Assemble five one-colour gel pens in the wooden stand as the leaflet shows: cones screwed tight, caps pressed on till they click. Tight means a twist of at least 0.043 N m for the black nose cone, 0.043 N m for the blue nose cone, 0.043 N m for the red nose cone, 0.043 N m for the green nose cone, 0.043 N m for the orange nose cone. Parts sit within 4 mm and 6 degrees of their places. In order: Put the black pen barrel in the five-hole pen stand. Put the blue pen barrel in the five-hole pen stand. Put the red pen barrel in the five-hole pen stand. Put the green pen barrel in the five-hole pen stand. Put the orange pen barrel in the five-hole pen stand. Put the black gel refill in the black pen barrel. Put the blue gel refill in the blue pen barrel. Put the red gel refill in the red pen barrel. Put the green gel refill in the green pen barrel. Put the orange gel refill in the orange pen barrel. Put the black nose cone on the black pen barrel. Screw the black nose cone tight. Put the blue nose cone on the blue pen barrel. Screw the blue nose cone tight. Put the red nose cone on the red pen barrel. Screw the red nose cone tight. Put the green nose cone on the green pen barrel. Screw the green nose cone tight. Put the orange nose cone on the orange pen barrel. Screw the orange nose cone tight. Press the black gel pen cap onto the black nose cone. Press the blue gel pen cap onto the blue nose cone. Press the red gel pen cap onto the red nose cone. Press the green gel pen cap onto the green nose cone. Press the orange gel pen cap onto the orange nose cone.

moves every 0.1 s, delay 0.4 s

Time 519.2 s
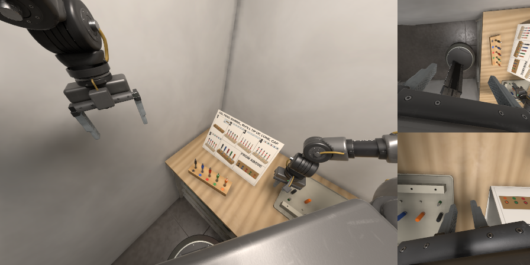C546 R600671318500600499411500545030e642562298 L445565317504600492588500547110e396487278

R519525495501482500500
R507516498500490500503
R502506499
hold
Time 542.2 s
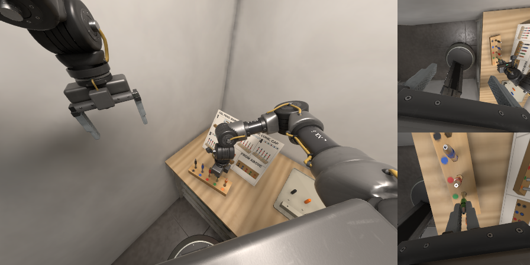C546 R523670336499600501565500576011e579577343 L445565317504600492588500547110e396487278

hold
R500500499500500500508
hold
hold
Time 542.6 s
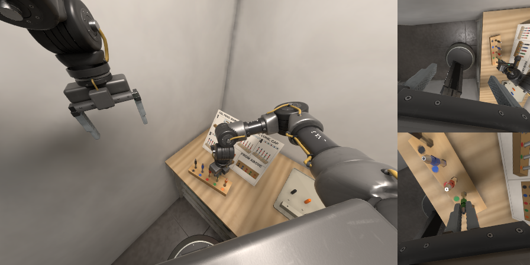C546 R523670336500600501580500560011e579578343 L445565317504600492588500547110e396487278

hold
R500500500500496500500
R500500500500477500500
R500500500500457500500
R500500500500445500500e498491503
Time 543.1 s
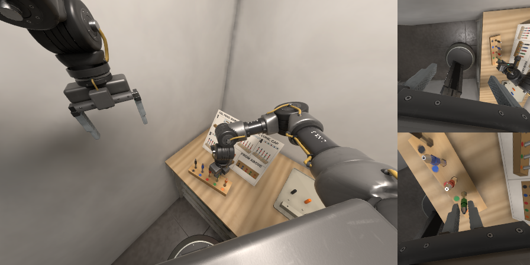C546 R524670336500600501580500560019e579578343 L445565317504600492588500547110e396487278

R500500500500443500500
R499499500500442500500
R500499500499442500500
R500500500500442500500e496490503
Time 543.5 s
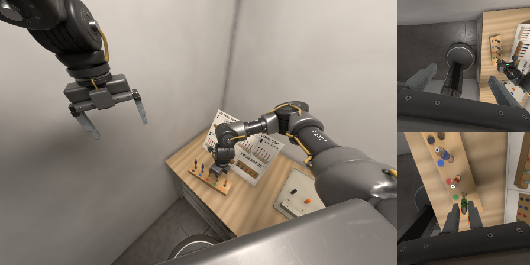C546 R523671336499600501558500581019e579577343 L445565317504600492588500547110e396487278

R500500500500442500500
R500500499500442500500
R500499500500441500500
R500499500500442500500e494489503
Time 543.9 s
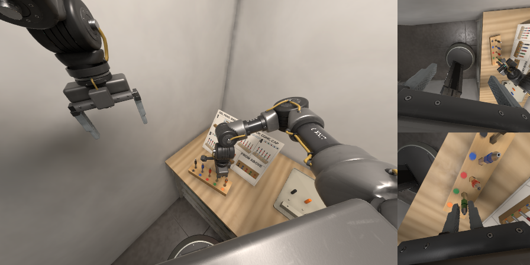C546 R524670336499600499471500596019e577572344 L445565317504600492588500547110e396487278

R500500499500442500500
R500500500500442500500
R500500500500442500500
R500500500500441500500e493489503
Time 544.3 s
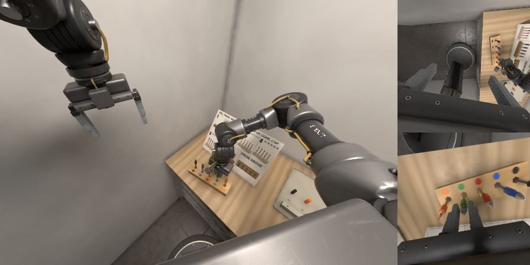C546 R523670336500600499410500544019e575569345 L445565317504600492588500547110e396487278

R500500500500442500500
R500500500500442500500
R500499500500442500500
R501500500499442500500e500499500
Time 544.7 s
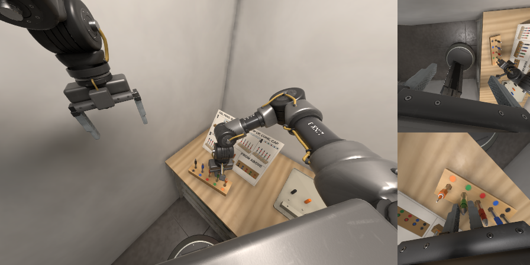C546 R523670336501600499407500464019e572566346 L445565317504600492588500547110e396487278

R500500500499442500500
R500500500500442500500e502501500
R500500500500442500500e503502500
R500500500500442500500
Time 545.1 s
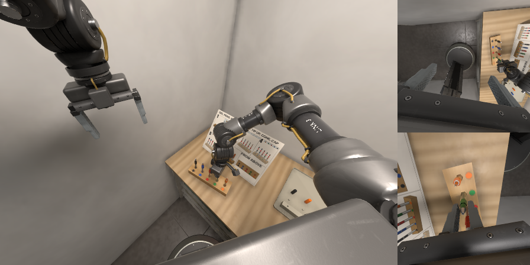C546 R524670336501600500462500407019e570563347 L445565317504600492588500547110e396487278

R500500500500446500500
R500499500500464500500
hold
hold
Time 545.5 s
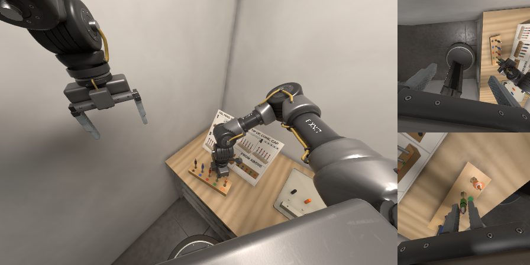C546 R524670336501600500542500409019e570564347 L445565317504600492588500547110e396487278

R500500500500500500489
hold
hold
hold
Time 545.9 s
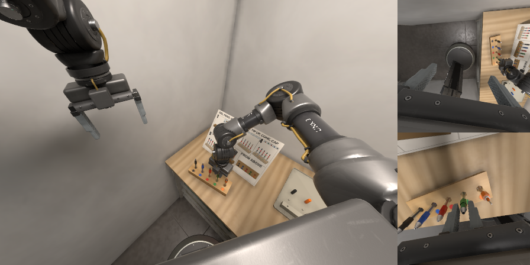C546 R524670336501600501575500434019e569562347 L445565317504600492588500547110e396487278

hold
hold
R500500500500504500500
R500500500500522500500
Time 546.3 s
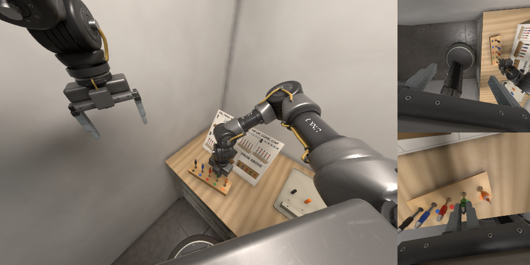C546 R524670336501600501575500434011e569562347 L445565317504600492588500547110e396487278

R500500500500541500500
R500500499500552500500
R500500499500554500500
R500500500500554500500
R500500500500554500500e505508498
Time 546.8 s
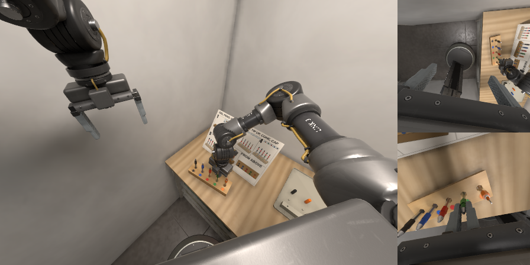C546 R524670336501600501560500420011e570564347 L445565317504600492588500547110e396487278

R500500499500555500500
R500500499501555500500
R500500499500556500500e504507498
R500500499500555500500
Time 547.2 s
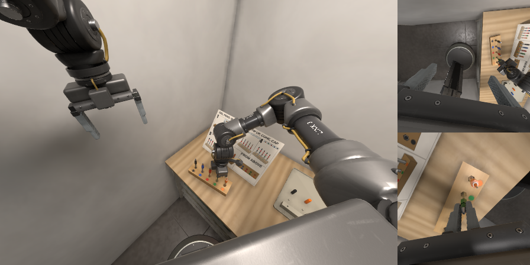C546 R523670336501600500499500400011e572567346 L445565317504600492588500547110e396487278

R500500499500555500500
R500501499500554500500
R500501500500554500500
R500501500500555500500e503506498
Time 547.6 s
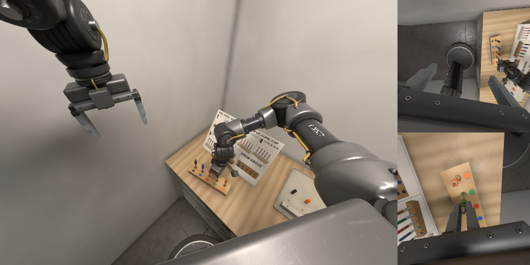C546 R523670336501600499422500437011e575570345 L445565317504600492588500547110e396487278

R500500499500555500500
R500500499499555500500
R500500500499554500500
R500500500500555500500
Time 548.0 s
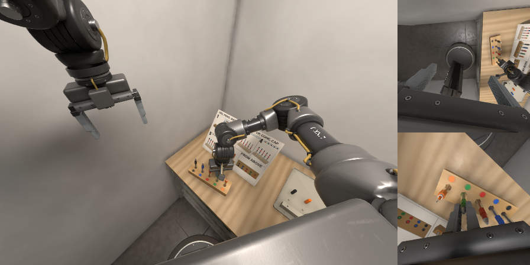C546 R523670336500600499400500508011e577574344 L445565317504600492588500547110e396487278

R500500500500555500500e501505498
R500500499500552500500e497497501
R499500500500533500500
Re497495502
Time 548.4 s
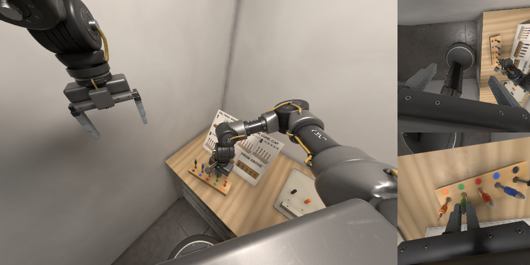C546 R524671336499600499435500576011e579577343 L445565317504600492588500547110e396487278

R500500500
hold
hold
R500500500500515500500
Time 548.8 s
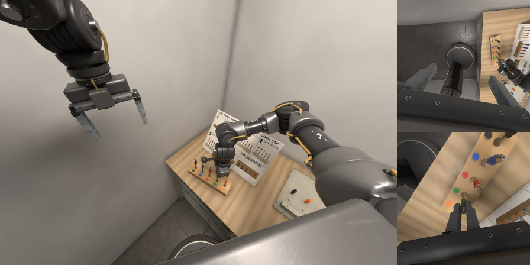C546 R523671336499600500486500599011e579577343 L445565317504600492588500547110e396487278

R500500500500529500500
R500500500500536500500
R499500499500537500500
R500500499500537500500e499501500
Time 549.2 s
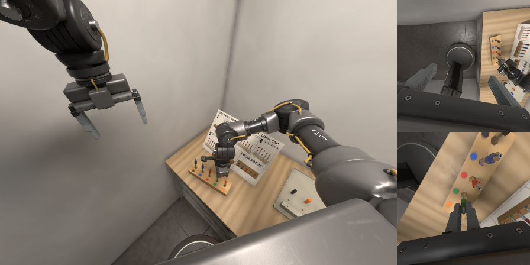C546 R523671336499600500489500599011e579576343 L445565317504600492588500547110e396487278

R500500499499537500500e496494502
R500500500499537500500e497494502
R500500500500499500500e500500500
Re502503499
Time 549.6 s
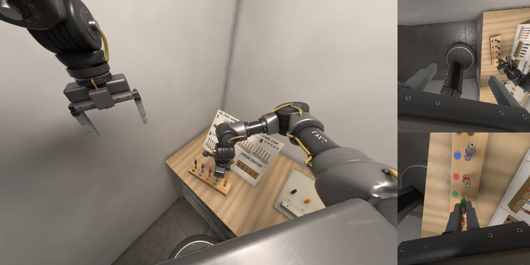C546 R523671336499600501539500592011e579578343 L445565317504600492588500547110e396487278

hold
hold
hold
R500500500500515500500
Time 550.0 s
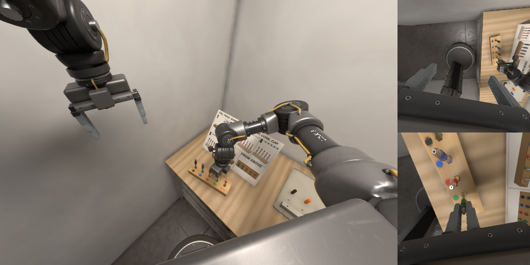C546 R524671336499600501563500577011e578577343 L445565317504600492588500547110e396487278

R500500500500528500500
R500500500500523500500
hold
R500500500500493500500
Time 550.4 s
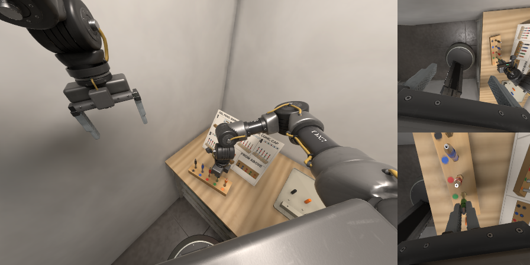C546 R523671336499600501556500583011e579577343 L445565317504600492588500547110e396487278

R500500499500483500500
R500500499500485500500
R500500500500494500515
R500500500500499500513
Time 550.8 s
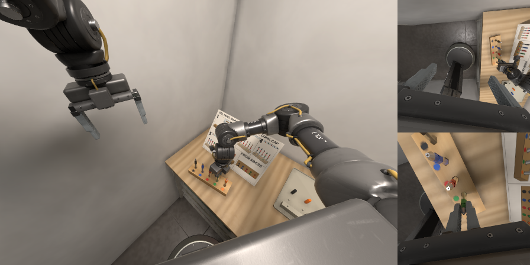C546 R523671336499600501575500567011e579578343 L445565317504600492588500547110e396487278

hold
hold
hold
hold
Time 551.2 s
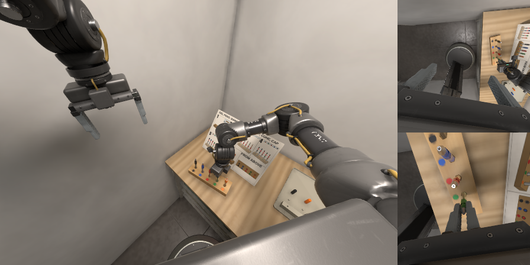C546 R524671336499600501563500578019e579578343 L445565317504600492588500547110e396487278

R500484500e497478506
R501470500500499500500e498466508
R509467499500493500500e507468504
R520477495500487500500e517475499
R531487494500483500500e525476496
